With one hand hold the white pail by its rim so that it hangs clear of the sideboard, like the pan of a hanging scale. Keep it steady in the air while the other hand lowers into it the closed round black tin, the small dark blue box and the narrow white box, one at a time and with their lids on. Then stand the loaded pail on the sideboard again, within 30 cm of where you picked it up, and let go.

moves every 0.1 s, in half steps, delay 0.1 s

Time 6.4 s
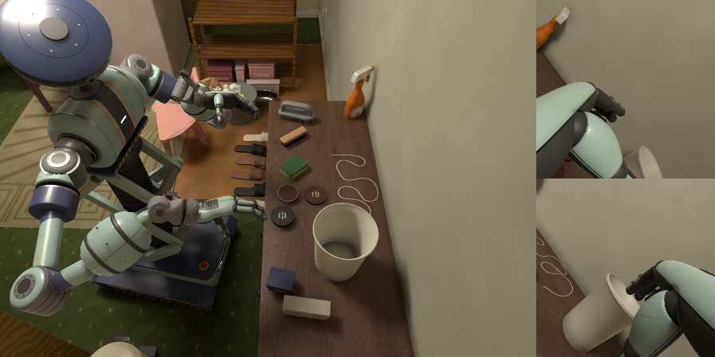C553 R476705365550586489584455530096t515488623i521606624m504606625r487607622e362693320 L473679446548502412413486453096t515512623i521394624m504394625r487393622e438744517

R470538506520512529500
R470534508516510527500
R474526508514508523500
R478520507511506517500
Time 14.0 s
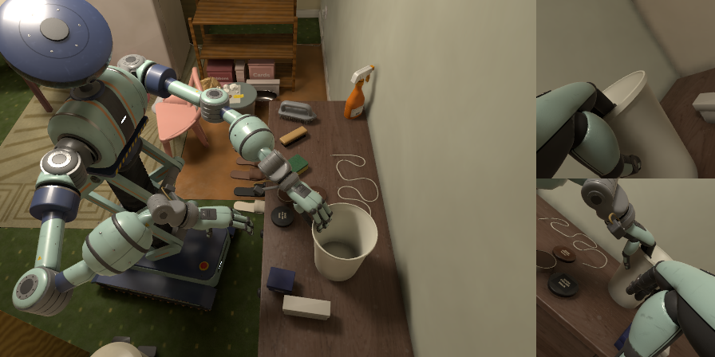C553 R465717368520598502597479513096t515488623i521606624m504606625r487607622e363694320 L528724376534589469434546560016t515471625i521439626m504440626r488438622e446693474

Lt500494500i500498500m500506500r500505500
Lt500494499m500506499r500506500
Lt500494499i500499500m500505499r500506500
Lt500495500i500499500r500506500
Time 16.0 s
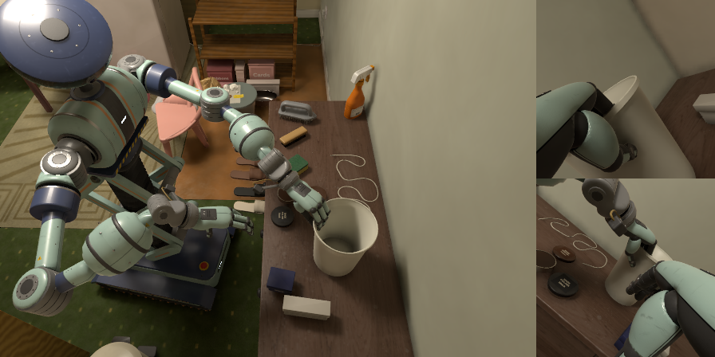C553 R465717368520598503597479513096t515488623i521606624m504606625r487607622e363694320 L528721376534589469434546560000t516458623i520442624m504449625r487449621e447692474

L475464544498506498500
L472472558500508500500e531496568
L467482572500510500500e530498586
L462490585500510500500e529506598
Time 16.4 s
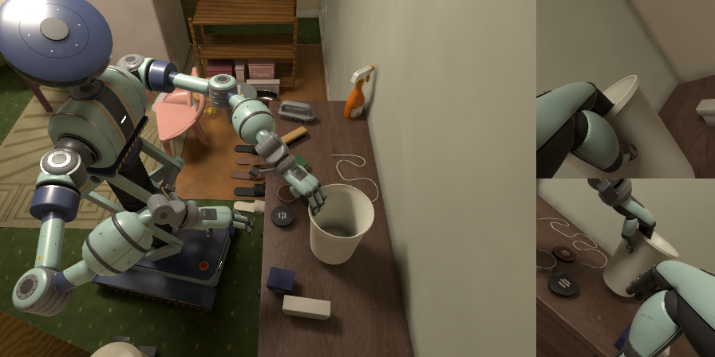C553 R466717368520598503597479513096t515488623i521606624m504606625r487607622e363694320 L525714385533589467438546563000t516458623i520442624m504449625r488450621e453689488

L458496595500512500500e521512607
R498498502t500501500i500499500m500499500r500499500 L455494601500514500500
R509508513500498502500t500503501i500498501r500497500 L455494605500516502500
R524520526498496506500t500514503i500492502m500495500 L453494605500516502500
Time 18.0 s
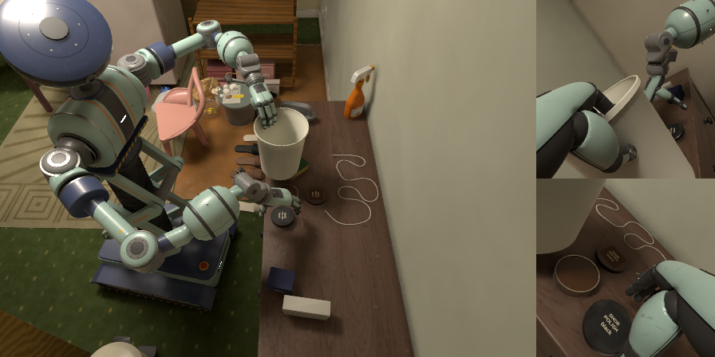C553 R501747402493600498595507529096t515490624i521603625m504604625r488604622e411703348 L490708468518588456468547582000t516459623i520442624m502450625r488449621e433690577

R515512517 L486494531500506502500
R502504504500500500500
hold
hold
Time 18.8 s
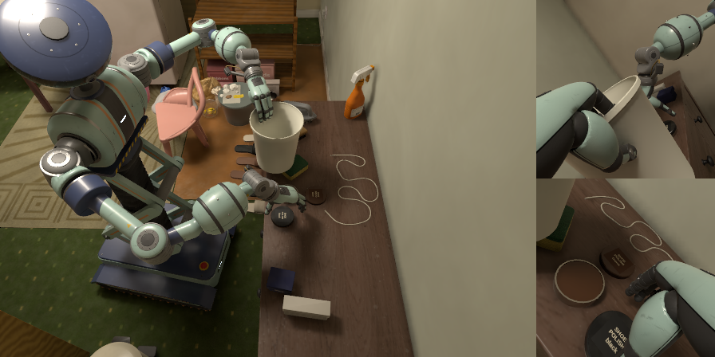C553 R505749405492600497595509530096t515490624i521603625m504604625r488604622e415704354 L488708474515589456470546583000t515459623i520442624m502450625r488449621e427691582

hold
R496500502t500501500i500499500m500499500r500499500
R494504500
R492508499
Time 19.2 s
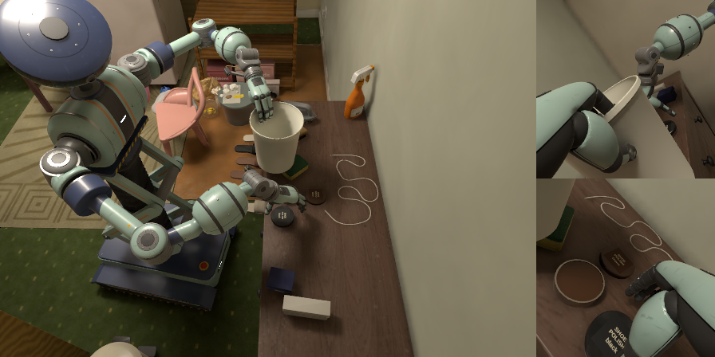C553 R505749405492600497595509530096t515491624i521602625m504603625r488603622e415704354 L488708474515589456470546583000t515459623i520442624m502450625r488449621e427691582

R492508497
R494508498
R494508498
R494508498 Lt498481492m502509495r500501500
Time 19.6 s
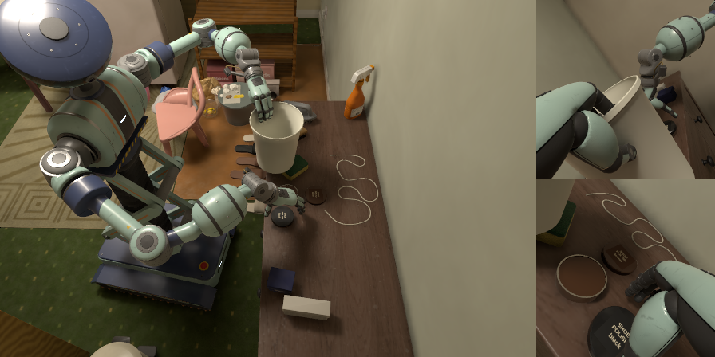C553 R504752405492600497595509530096t515491624i521602625m504603625r488603622e415705353 L488708474515589456470546583000t515459623i520442624m502450625r488449621e427691582

R496508498
R496510500
R496510502
R496510502
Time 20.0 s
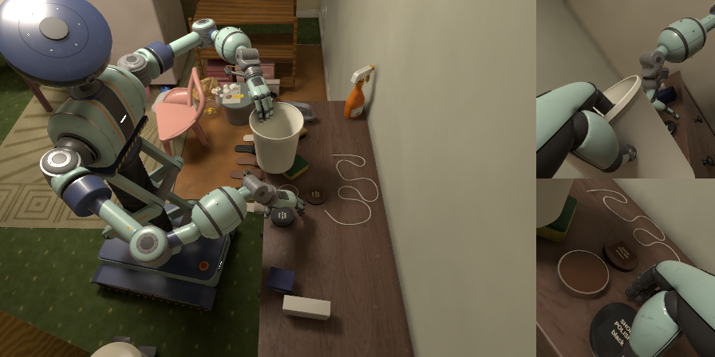C553 R504754404492600497595509530096t515491624i521602625m504603625r488603622e414707353 L488708474515589456470546583000t515459623i520443624m502450625r488449622e427691582

R496510500 Lm503510494
R496510500
R496508500
R496508500 Lt497481492m501509495
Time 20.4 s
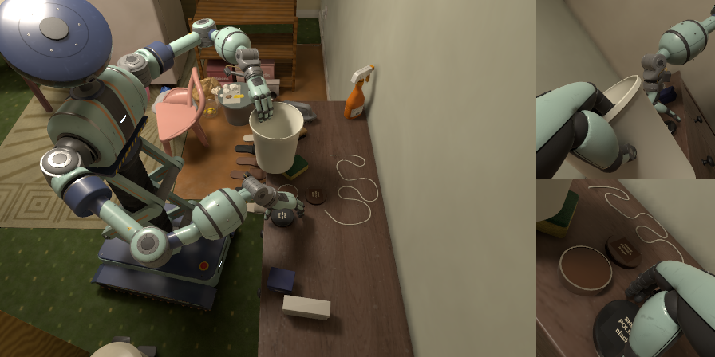C553 R504756404492600497595509530096t515491624i521602625m504603625r488603622e414708353 L488708474515589456470546583000t515459623i520443624m504450625r488449622e427691582

R496508502
R496510502
R496510502
R496498500 L496498500
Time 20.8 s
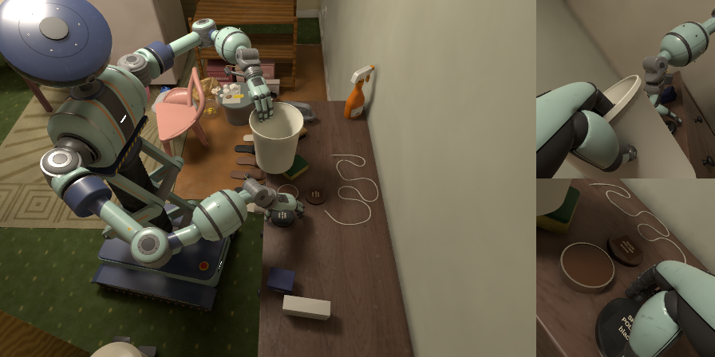C553 R504758404492600497595508530096t515491624i521602625m504602625r488603622e414709354 L488708474515589456470546583000t515459623i520443624m505449625r488449622e427691582

hold
hold
hold
hold
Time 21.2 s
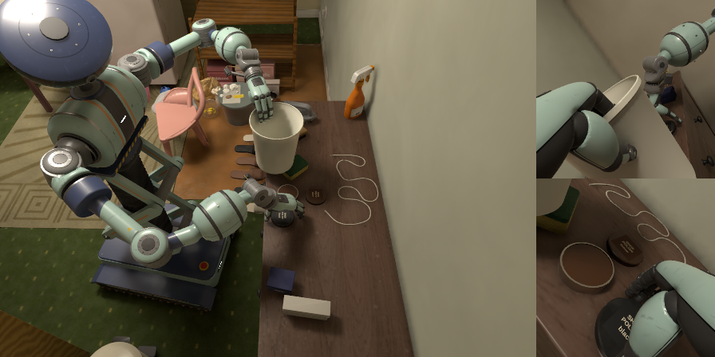C553 R504758404492600497595508530096t515491624i521602625m504602625r488603622e414709353 L488708474515589456470546583000t515459623i520443624m505449625r488449622e427691582

hold
hold
Rt500504501i500497500m500498500r500498500
Rt500508501i500493500m500495500r500495500
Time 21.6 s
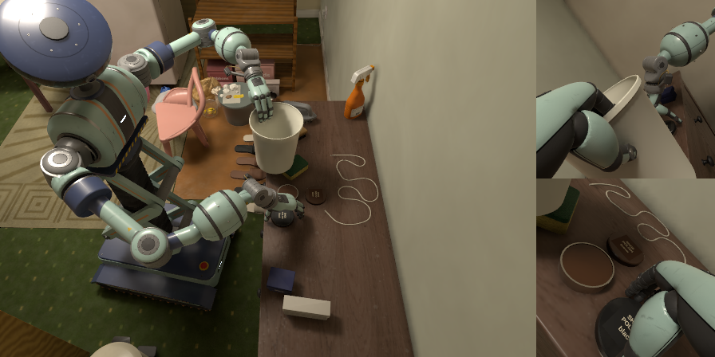C553 R504758404492600497595509530096t515491624i521602625m504603625r488603622e414709353 L488708474515589456470546583000t515459623i520443624m505449625r488449622e427691582

Rt500511500i500491500m500491500r500492500
Rt500512500i500490500m500489500r500490500
Rt500511500i500490500m500489500r500489500
Rt500506500i500489500m500489500r500489500
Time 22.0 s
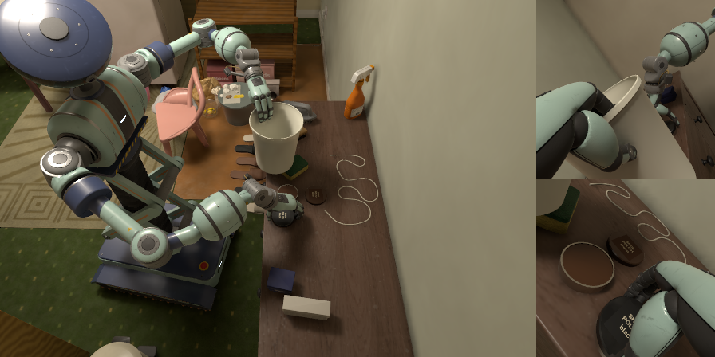C553 R504758404492600497595509530074t515503624i521591625m504592625r488593622e414709354 L488708474515589456470546583000t515459623i520443624m505449625r488449622e427691582

Rt500499500i500500501m500490500r500490500
Rt500507500i500497500m500501500r500497500
Rt500513501i500496501
Rt500518500i500493500
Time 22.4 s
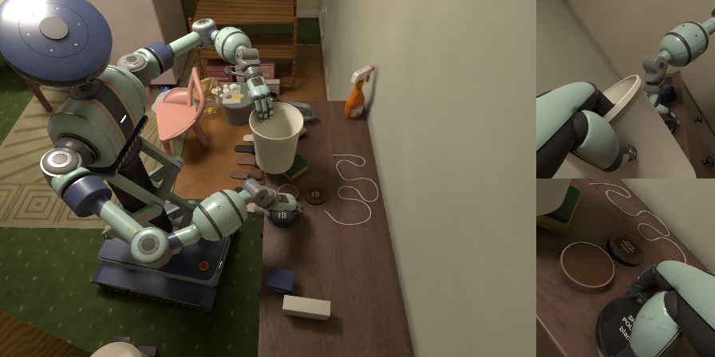C553 R504758404492600497595509530071t515502624i521589625m504588625r488583622e414709354 L488708474515589456470546583000t515459623i520443624m505449625r488449622e427691582

Rt501514500m500498500
Ri499491500m500496500r500498500
Rt501511500
hold
hold
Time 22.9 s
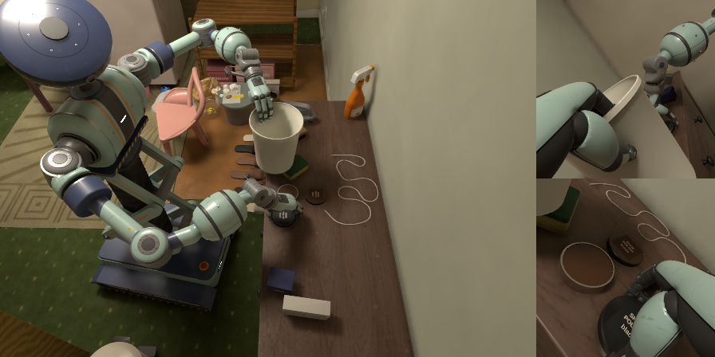C553 R504758404492600497595509530070t515505624i521590625m504590625r487584622e414709354 L488708474515589456470546583000t515459623i520443624m505449625r488449622e427691582

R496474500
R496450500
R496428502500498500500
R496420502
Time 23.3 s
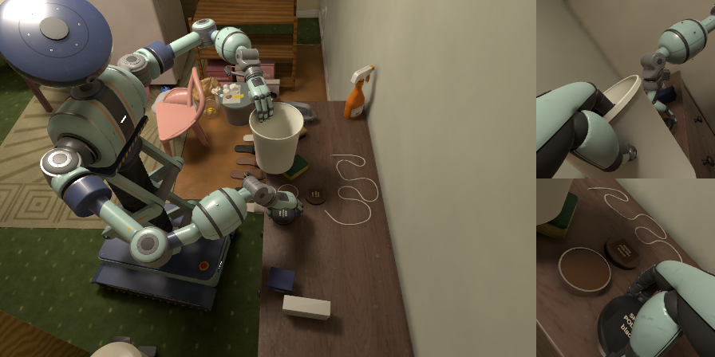C553 R504754404492600497595509530069t516505624i521590625m504589625r487584622e414707353 L488708474515589456470546583000t515459623i520443624m505449625r488449622e427691582

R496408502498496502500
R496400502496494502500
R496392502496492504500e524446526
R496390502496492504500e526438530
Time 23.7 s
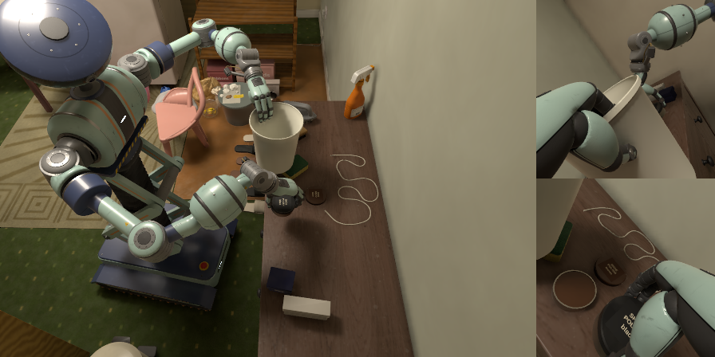C553 R504735404491599496594510533069t515505624i521590625m504589625r487584622e416699354 L488708474515589456470546583000t515459623i520443624m505449625r488449622e427691582

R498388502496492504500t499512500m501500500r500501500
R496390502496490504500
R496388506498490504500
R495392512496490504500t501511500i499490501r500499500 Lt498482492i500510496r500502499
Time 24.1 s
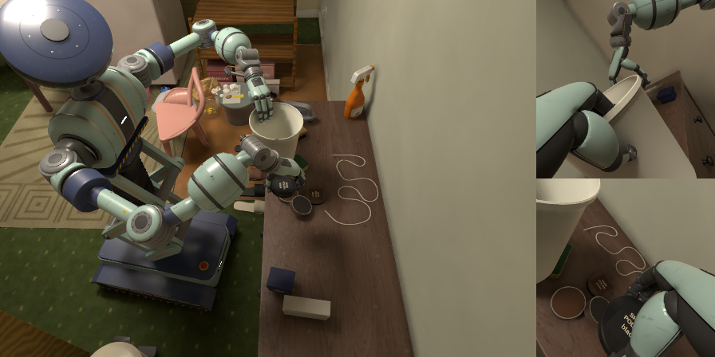C553 R504712404488599493591514538068t514506624i521591625m504588625r487584622e419685358 L488708474515589456470546583000t515459623i520443624m505449625r488449622e427692582

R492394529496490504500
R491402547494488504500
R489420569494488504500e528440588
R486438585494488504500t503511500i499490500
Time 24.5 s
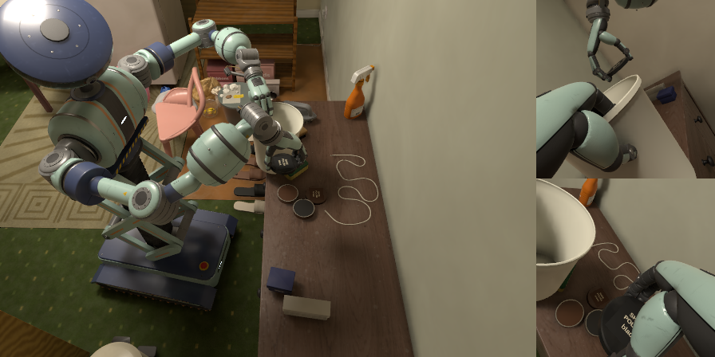C553 R503690409485598490587518545069t514506624i521591626m504588625r487584622e423672368 L488708474515589456470546583000t516459623i521443624m505449625r487449622e427692582

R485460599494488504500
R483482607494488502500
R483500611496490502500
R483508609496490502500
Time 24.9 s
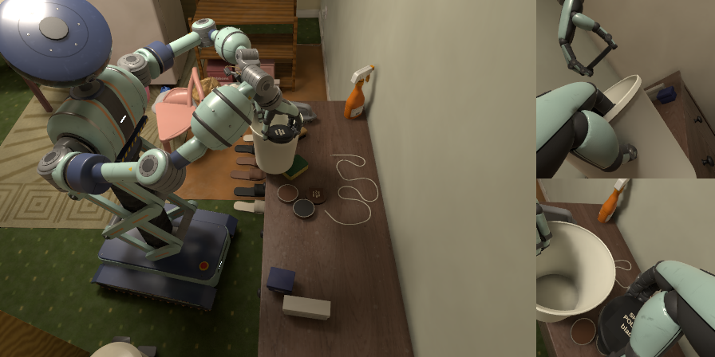C553 R501681429483597484583523552069t516506624i521591625m504588625r487583622e427663384 L488708474515589456470546583000t516459623i521443624m505449625r487449622e427691582

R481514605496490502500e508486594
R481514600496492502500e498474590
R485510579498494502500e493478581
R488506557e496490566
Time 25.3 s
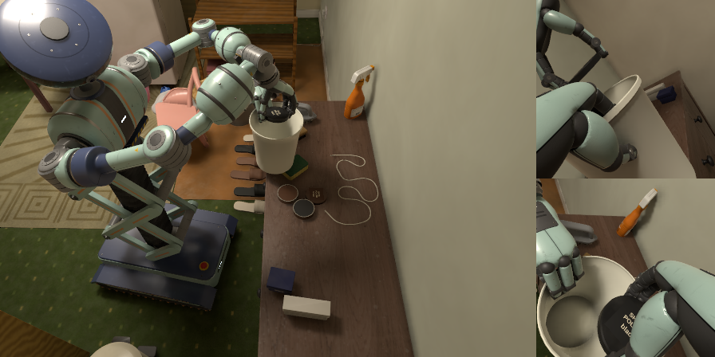C553 R499683448482596480579526556069t516506624i521591625m504588625r487583622e428659400 L488708474515589456470546583000t516459623i521443624m505449625r487449622e427692582

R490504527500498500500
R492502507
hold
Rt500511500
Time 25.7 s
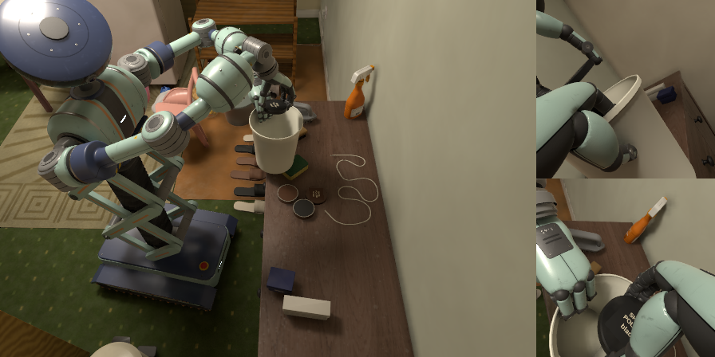C553 R498684458482596479577527558069t516506624i521591625m504588625r487583622e427656406 L488708474515589456470546583000t516459623i521443624m505449625r487449622e427691582

R494498496
R503494478502506496500
R511490453504512494500
R521488424505518492500
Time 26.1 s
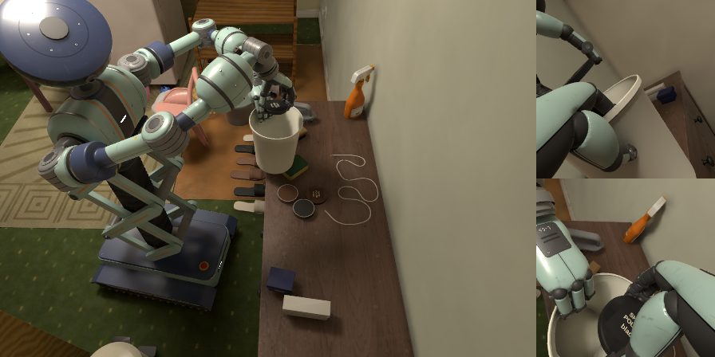C553 R499684458482596479577527558068t515506624i521591625m504588625r487583622e427656404 L488708474515589456470547583000t516459623i521443624m505449625r487449622e427691582

R528488406507522489500 Lm500510494
R531498400509524485500
R533512398509528483500e498522434
R532532402507530484500
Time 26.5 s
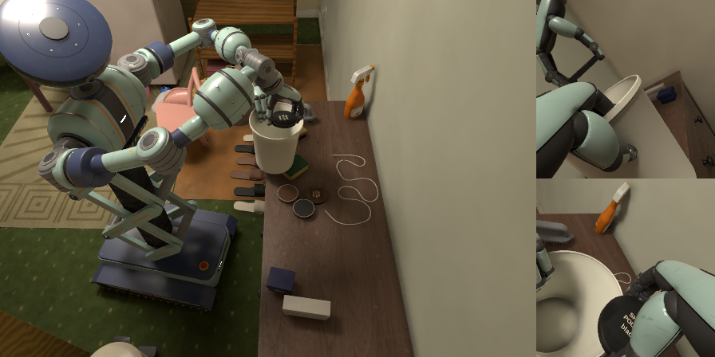C553 R506682439488598487587517545068t515506624i521591625m504588625r487583622e426657390 L488708474515589456470547583000t516459623i521443624m506449625r487449622e427691582

R528548410507530484500
R523568424507530482500
R518582437505528482500
R513592453503526484500e495552460
